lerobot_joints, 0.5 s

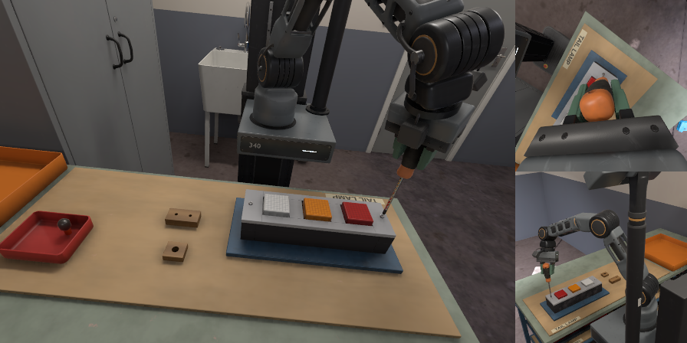R joints -22 28 86 21 75 -120, 475 238 246, -26 27 -93, 71 71 1, 33. Torso joints 559. Base. Camera 880 -28 461, -81 0 -58, -7 99 8
{"j1.pos": -22.0, "j2.pos": 27.5, "j3.pos": 86.4, "j4.pos": 21.1, "j5.pos": 75.4, "j6.pos": -120.2, "grip.pos": 35, "t1.pos": 559.1, "forward.pos": 0.0, "left.pos": 0.0, "turn_left.pos": 0.0}

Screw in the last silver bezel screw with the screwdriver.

{"j1.pos": -21.9, "j2.pos": 27.9, "j3.pos": 87.1, "j4.pos": 21.3, "j5.pos": 74.3, "j6.pos": -120.4, "grip.pos": 0, "t1.pos": 559.1, "forward.pos": 0.0, "left.pos": 0.0, "turn_left.pos": 0.0}
